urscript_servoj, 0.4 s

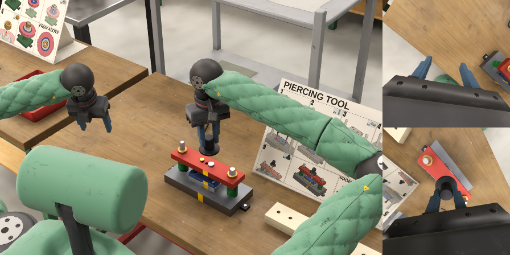R joints 98 20 -80 105 -80 100 -146, 664 101 190, 0 -1 -100, -80 61 0, 29. L joints 96 81 -75 133 -92 99 71, 570 431 181, 28 10 -96, 36 -93 0, 68. Torso joints 544. Camera -405 -551 1149, 67 45 -59, 53 -85 -4
servoj([1.7038, 0.3434, -1.3966, 1.8250, -1.4007, 1.7510, -2.5543]) # right
rq_move(188) # right
servoj([1.6678, 1.4160, -1.3090, 2.3182, -1.6098, 1.7255, 1.2415]) # left
rq_move(98) # left
set_torso([0.544])

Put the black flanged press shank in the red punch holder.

servoj([1.6825, 0.3234, -1.4201, 1.8164, -1.4276, 1.7264, -2.6092]) # right
rq_move(214) # right
servoj([1.6687, 1.4158, -1.3083, 2.3190, -1.6087, 1.7262, 1.2425]) # left
